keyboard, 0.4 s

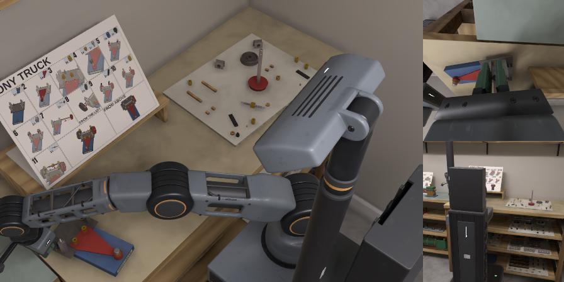R -411 1096 598, 6 99 14, -90 -1 44, 11. Base. Camera 1186, 0 76 65, 100 0 0

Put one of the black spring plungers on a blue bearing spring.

> a2 f26 s1 x2
